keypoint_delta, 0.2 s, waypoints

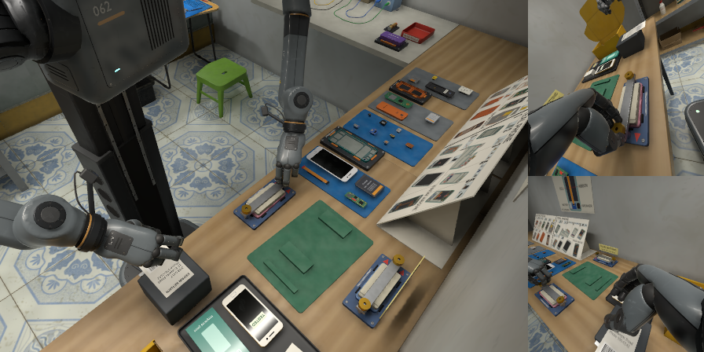R -187 617 376, 27 82 51, 88 0 -48, 34, tips 17 21 123, 26 72 124, 6 72 125, -13 40 67. L 70 764 676, 0 100 -4, 14 4 99, 17, tips 17 -30 123, 25 -63 124, 6 -63 124, -14 -43 56. Base. Camera 819, 1 75 66, 100 -2 0

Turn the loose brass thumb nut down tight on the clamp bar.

R500500499495501502503501498t499500500i500500500m500500500r500500500 L502500498502499483486500521t504470487i499516494m500515493r500500500 B500500500
